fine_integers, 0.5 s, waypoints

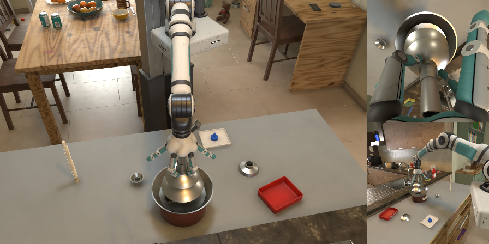R 687 -372 232, 8 -4 -100, 87 -48 9, 49, tips 0 -32 146, 110 -36 132, 19 26 146, -19 26 146, -111 -36 131. Base. Camera 1313 -745 1096, -64 38 -67, 52 85 0
68722,-37192,23241,26354,15659,669,4853,0,-3220,14607,10971,-3554,13211,1939,2635,14595,-1882,2574,14616,-11076,-3608,13114,0,0,0

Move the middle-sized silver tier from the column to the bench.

68731,-37196,23247,26354,15659,669,2366,0,-2263,14589,11315,-3632,12863,1363,1891,14595,-1339,1845,14602,-11274,-3642,12914,3,2,0
